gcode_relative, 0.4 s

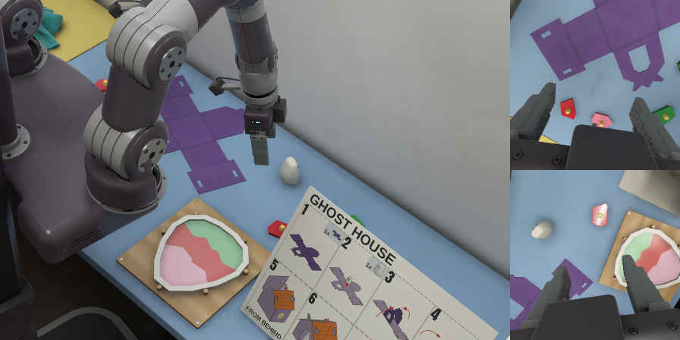R 403 -158 231, 12 -14 -98, -77 -63 0, 66. L 422 239 158, 0 0 -100, -76 -65 1, 94. Base. Camera -445 -956 1419, 49 47 -74, 76 -64 10

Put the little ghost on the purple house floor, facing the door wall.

T1 G91 G1 X0.3 Y1.1 Z0.1 A-0.1 B0.1 C0.0 S66.0
T2 G91 G1 X0.2 Y1.1 Z-0.4 A-0.1 B0.1 C0.0 S94.0
M100 (base) 35.2 72.5 -5.4
